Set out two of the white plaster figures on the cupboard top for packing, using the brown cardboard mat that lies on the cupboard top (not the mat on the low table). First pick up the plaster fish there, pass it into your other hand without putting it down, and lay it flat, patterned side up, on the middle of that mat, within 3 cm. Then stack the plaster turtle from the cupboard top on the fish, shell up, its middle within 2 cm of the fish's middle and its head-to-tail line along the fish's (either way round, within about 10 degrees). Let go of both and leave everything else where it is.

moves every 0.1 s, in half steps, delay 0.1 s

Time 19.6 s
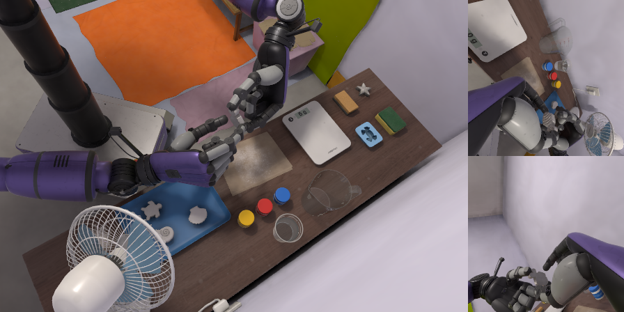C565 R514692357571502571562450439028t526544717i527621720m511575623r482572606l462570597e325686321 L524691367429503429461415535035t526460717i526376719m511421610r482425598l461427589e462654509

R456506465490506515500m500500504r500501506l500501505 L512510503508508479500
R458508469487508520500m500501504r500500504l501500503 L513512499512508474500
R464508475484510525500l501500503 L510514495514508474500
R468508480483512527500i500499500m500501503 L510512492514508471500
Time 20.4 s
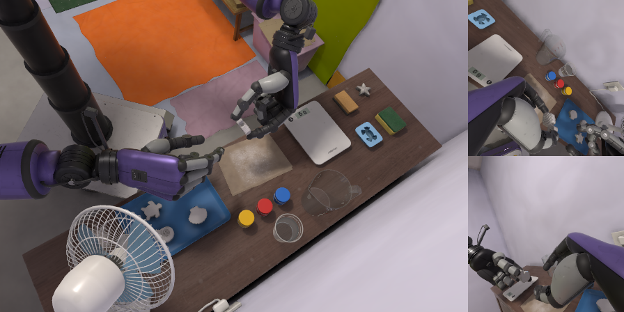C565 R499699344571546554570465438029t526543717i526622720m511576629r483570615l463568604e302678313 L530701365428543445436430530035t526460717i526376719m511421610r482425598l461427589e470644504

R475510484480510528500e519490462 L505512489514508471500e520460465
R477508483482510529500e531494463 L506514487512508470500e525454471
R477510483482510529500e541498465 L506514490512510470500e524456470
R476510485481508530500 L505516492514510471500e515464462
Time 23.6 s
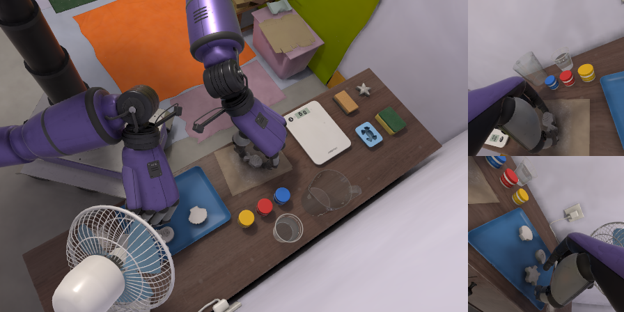C565 R459731307464591477554500416029t526543717i526621720m511576629r483570615l463568604e347689330 L541738355500600500411500545036t526460717i526376719m511421610r482425598l461426589e473631486

hold
hold
hold
R501502503 Lt501493499i501507499
R501506503 Lt499500500i500501500l500500501
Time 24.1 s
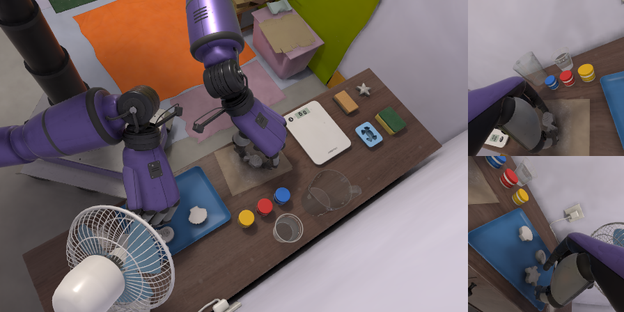C565 R459731307464591477554500416029t526543717i526621720m511576629r483570615l463568604e348689330 L541738355500600500411500545036t526460717i526376719m511421610r482425598l461426589e473631486

R501510503500498500500 Lt500502500i500498500l500500501
R501510503 Lt500503500i500497500l501500500
R499510502 Lt500503500i500496500l501500500
R499512502 Lt500508500i500492500m500501505r500501503l501501503
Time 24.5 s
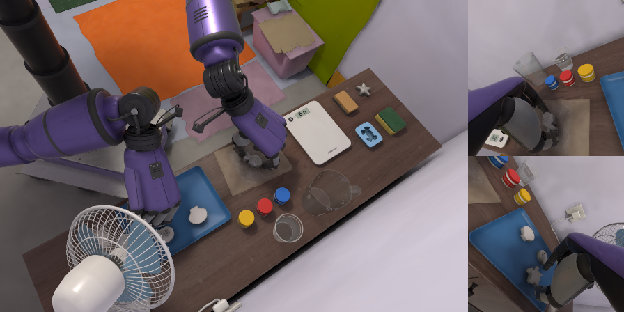C565 R460733307464590477555500416029t526543717i526621720m511576629r483570615l463568604e347689331 L541738355500600500411500545039t526463717i526374719m511421610r482425598l461426589e473631486

R499512502 Lt500508500i500491500m500503512r500501506l502505505
R498510503 Lt500507500i500492500m500503513r500502506l501502505
R498510503499498497500 Lt500504500i500495500m500501512r500503511l501502509
R499510502 Lm500500508r501502509l500501507
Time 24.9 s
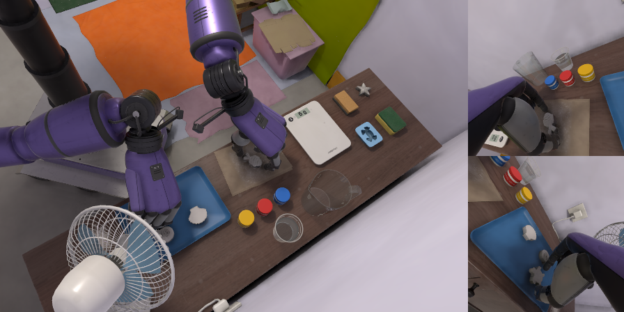C565 R460736307464591477555500416029t526543717i526621720m511576629r483570615l463568604e346689331 L541738355500600500411500545050t526471717i526365719m511424623r482427604l462430595e473631486

R499510502 Lr500499506l501502507
R499508502500500500500 Lt500499501i500501501m500500503r500501505l501501504
R498506503 Lt500495500i500502500m500500501r500501503
Lt501489499i501507499m500500496r500501498l501499498
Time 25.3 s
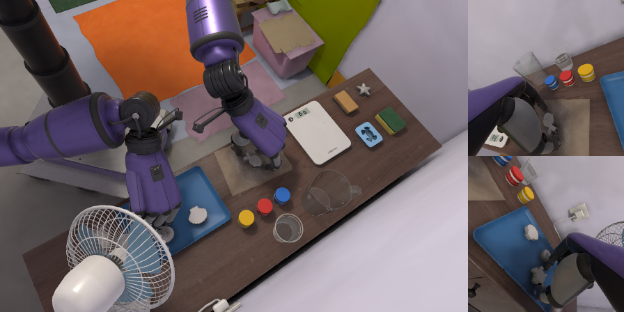C565 R460738307465591477555500417029t526543717i526621720m511576629r483570615l463568604e346689331 L541738355500600500411500545052t526472718i526364720m511424630r483429614l462432604e473631486

Lt501485498i501512498m500501494r500500495l501499495
Lt501487499i501511499m500501494r500500495l502499495
Lt499507501i499496501m500499504r500500504l500500503
Rt500503501i500495500 L498498503t499508501i499495501r500500504l500500503
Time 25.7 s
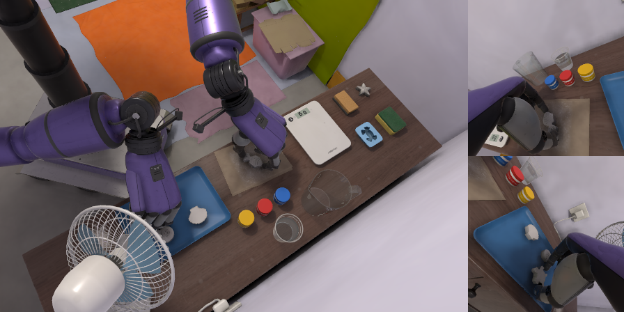C565 R460738307465591476555500417029t526543717i526622720m511576629r483570615l463568604e346689331 L541738355500600500411500545035t527460717i527373718m511425624r483429610l463431599e473631486

Rt500510501i500487500 L498488503t499509501i499495501l500500503
R499502502t500511500i500486499 L498474503t499503500r500500501l501501502
Rt501513500i501488500 L497460505498498503500t500499500i500501500e506478483
Rt502505499i501495499m499501499r500500499l500500499 L497454508496496510500l500500501
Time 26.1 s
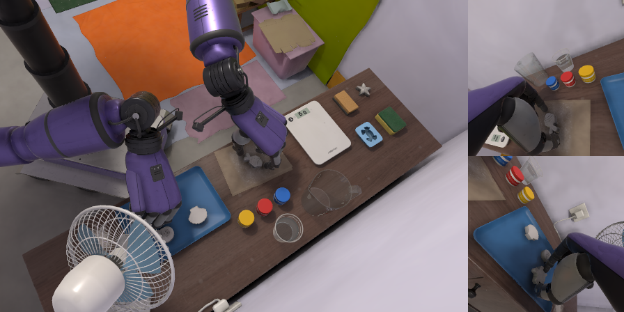C565 R460738307465591477555500417015t525552718i527610720m511576630r483570615l463568604e346689331 L541735355501600499410501544047t526469718i526367719m511423629r483429615l463432604e475629488

R496504502t502508497i502491497m500500495r500500495l500500496 L501454513494494517500
Rt502512496i502487496m500499494l501501495 L499458516492494523500
Rm500500494r500500495l502501496 L499464521489490529500e517468496
Rt501513497i501488497m500500494r500501495l501501496 L499470521486488534500e519462496
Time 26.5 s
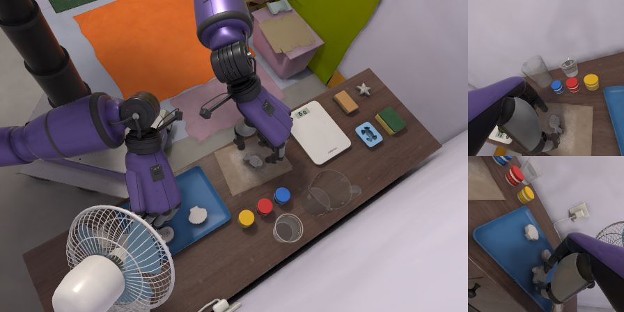C565 R460738307465591476555499417011t526554717i527608719m511576624r483570611l463569600e346689331 L540725357489599493409492540045t526467718i526369719m511423629r483429615l462432604e480625495

Rm500500494r500501495l501501496 L502470523485488535500e519462496
Ri502487497m500500495r500501495l500501496 L499468523485490535500e512476496
Rm500500495r500501495l500501496 L501468524486490534500e503492492
R496500502m500500495r499501495l500501496 L499470523486488534500e496504488
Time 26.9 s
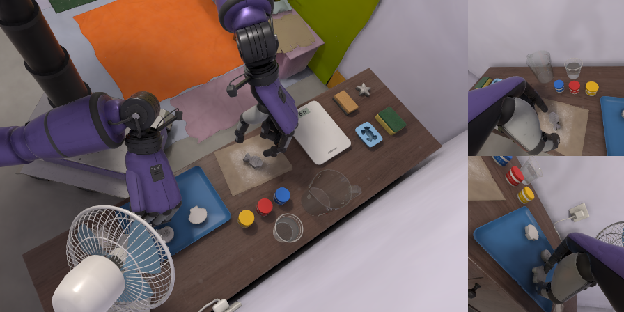C565 R460738307465591476555499417012t526554717i527607719m512576618r483571605l463571595e346689331 L539719360466592480410474534045t526467718i526369719m511423629r483429615l462432604e485620502

R498492503m500500495r499501495l500501496 L498474525486488534500e492508486
R501478506m500501496r499502496l500501497 L497476524486488534500
R508460510501500498500t501512497i501489496m500502497l500501497 L497474524484488533500
R514450516503498495500t502513497i502488496m500502497r500503498 L495476523484488533500
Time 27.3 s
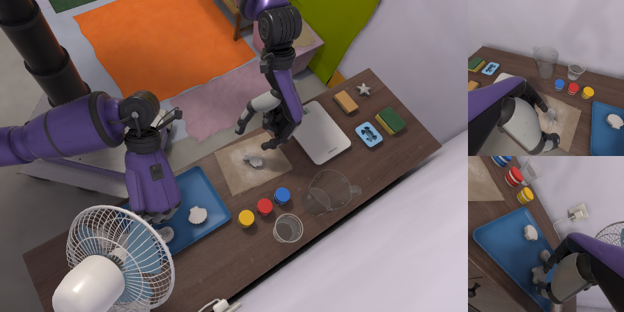C565 R460735308466591477555500417012t526554717i527607720m512577612r482572599l462572590e347689331 L538712364447578467415455529045t526467718i526369719m511423629r483429615l462432604e485622508

R523448524505496489500t501512497i501489496l500501499e533498497 L495478523484488533500
R529452533508494484500t502513497i502488497 L495478523486488534500
R531460536510490478500 L494478525487488532500
R533468538513488473500r499501500 L493476522485488531500
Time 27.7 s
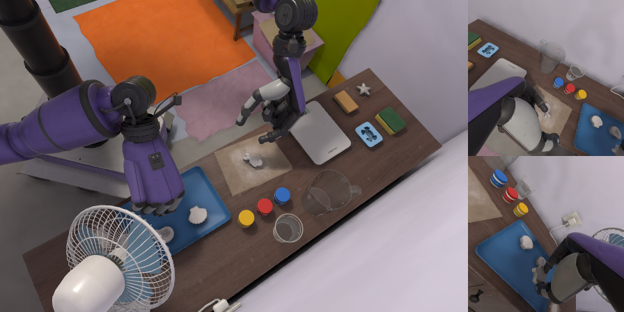C565 R467724313476595480559498419013t526554717i527608719m512579609r483575598l461573589e347689332 L536706367434559454426439528045t526467718i526369719m511423629r483429615l462432604e483627512

R531472536513488468500i501487496 L492476523484488533500
R531474536514488466500 L492478523484488533500
R533476538514488466500 L492480523484488533500
R533476538515488465500 L492480523484488533500
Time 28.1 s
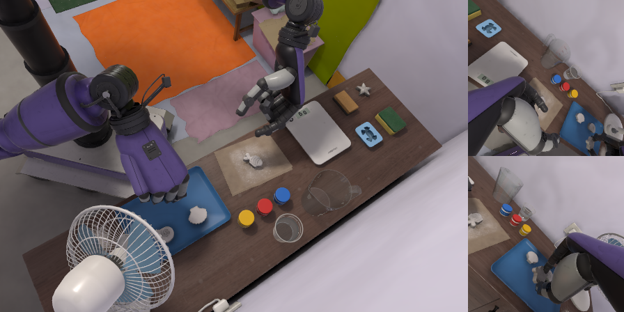C565 R476718322499599489565492425013t526554717i527607719m512579609r482575598l461574589e338690333 L534699371428537442439426528045t526467718i526369719m511423629r483429615l462432604e481632517

R530476538515488465500e463496488 L492480521484488533500
R531476536515488465500e462494485 L490480520485488531500
R531478536515488465500e461494487 L488482516486490529500
R531480536515488465500e461494487 L485486512488492526500
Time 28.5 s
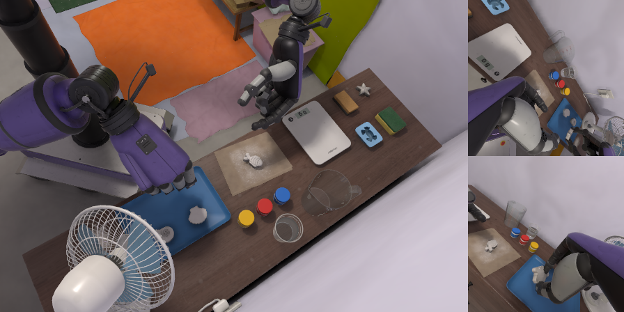C565 R485712330523597501569484430013t526554717i527607719m512579609r482575598l461574589e327689331 L532693374428513432455417532045t526467718i526369719m511423629r483429615l462432604e477638521

R531480536516488463500e464494486 L487490506491496518500
R531480536516488463500e467492489 L488492500494498510500
R532478535516490463500e472492492 L491494499497500505500
R534478536515490462500e478494493
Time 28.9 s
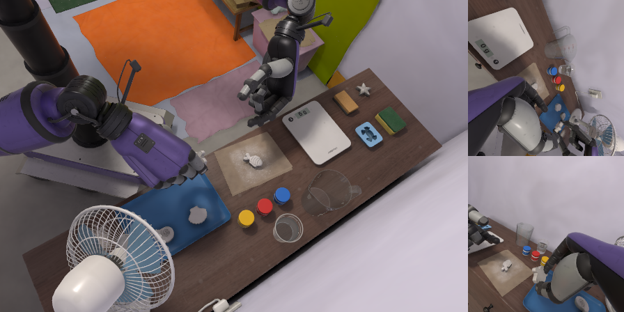C565 R495707339545588515571475434013t526554717i527607719m512579609r482575598l461574589e318687329 L530690374430501429464414535045t526467718i526369719m511423629r483429615l462432604e475641521

R533482538515488465500e485498498
R534484536515488465500e492500505
R534482536516490463500e499502509
R533484538516490463500e508506517
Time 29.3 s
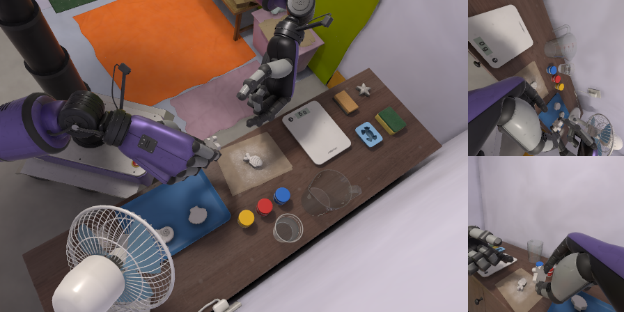C565 R504702347562573529570465438013t526554717i527607719m512579609r482575598l461574589e313686329 L530690374429500429464414535045t526467718i526369719m511423629r483429615l462432604e475641521

R534484536517490466500 L498500503
R535484534517490466500
R533486533516490467500
R530488531514492471500
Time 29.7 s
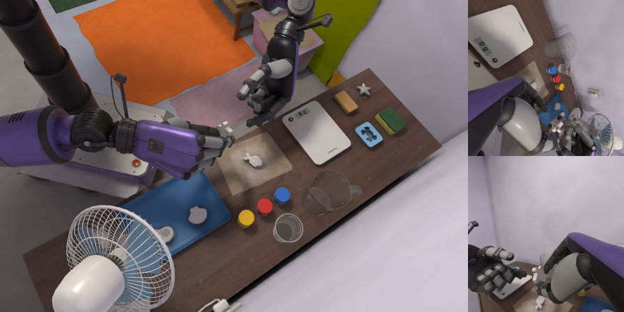C565 R513696355574551543566455440013t526554717i527607719m512579609r482575598l461574589e315688334 L530691374429500429464414535045t526467718i526369719m511423629r483429615l462432604e475641521

R524490525511494479500
R516496520509496486500
R505498510504500493500
R500500504
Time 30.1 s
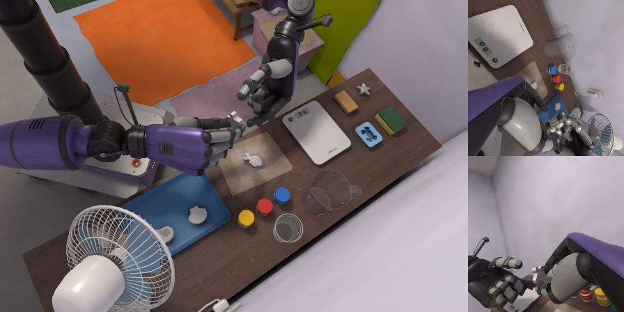C565 R519693360578537550562450440013t526554717i527607719m512579609r482575598l461574589e318689339 L530691374429500429464414535045t526467718i526369719m511423629r483429615l462432604e475641521

hold
hold
hold
hold
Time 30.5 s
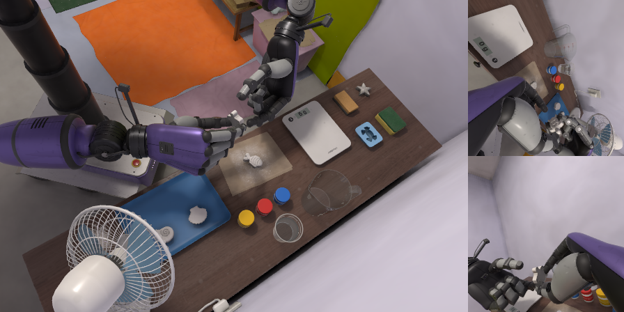C565 R519693360579536549561450439013t526554717i527607719m512579609r482575598l461574589e318689339 L530691374429500429464414535045t526467718i526369719m511423629r483429615l462432604e475641521

hold
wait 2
L492498497
R497500505t500513497 L485498490500498500500
L477498483e508486458
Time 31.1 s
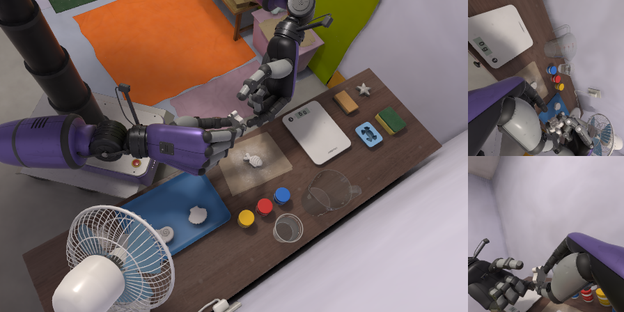C565 R519693360579537549561450439013t526554717i527607719m512579609r482575598l461574589e318689340 L529690373429500429464414535045t526467718i526369719m511423629r483429615l462432604e475642521

R496500502 L476500482502500501500
L479498482
L479500482
L481498485
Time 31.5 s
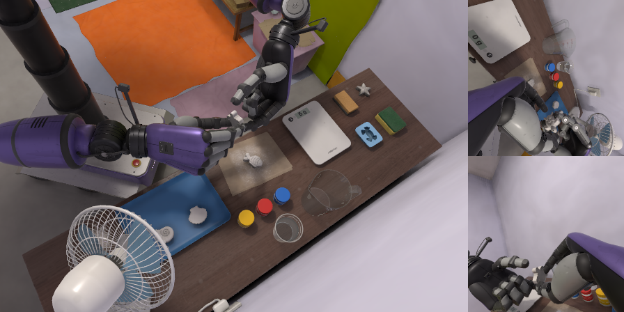C565 R519693360579537549561450439013t525554717i527607719m512579609r482575598l461574589e318689340 L525690368430501429465413534045t526467718i526369719m511423629r483429615l462432604e474642520

L486498491
L492498497
L496500502
hold
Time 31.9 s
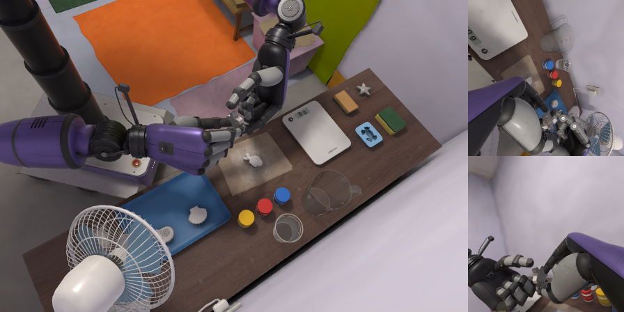C565 R519693360579537549561450439013t525554717i527607719m512579609r482575598l461574589e318689340 L522690366430501429465413534045t526467718i526369719m511423629r483429615l462432604e474643520

hold
Lt500495500i500504500
Lt500487500i500511500
Lt500487500i500511500
Lt500494500i500511500
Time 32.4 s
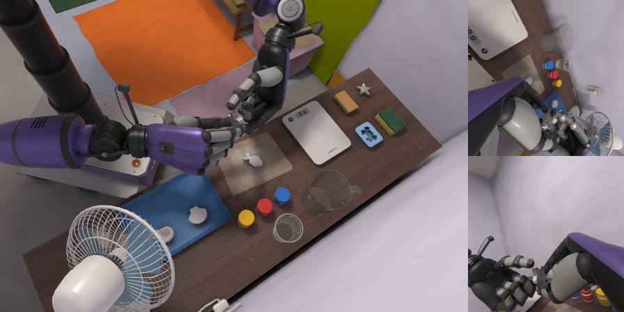C565 R519693360579537549561450439013t525554717i527607719m512579609r482575598l461574589e318689340 L523690366430500429465413534033t526459718i527376719m511423629r483429615l462432604e474643520

Li499500500
Lt500495499i500504499m500500499r499500499l501500499
Lt501489498i501508498m500501494r500500495l501499495
Lt502486497i502513497r500500495
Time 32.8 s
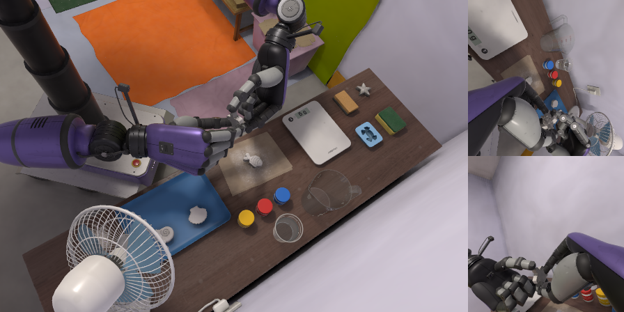C565 R519693360579537549561450439013t525554717i527607719m512579609r482575598l461574589e318689340 L523690366430500429465413534027t526455718i526379719m511424627r483429613l463431602e474643520

Lm500500494r500500495l501499496
Lt501487497i501513497m500500494r500499495l501499496
Lm500500495r500499495l501499496
Lm500500495r500499495l501499496
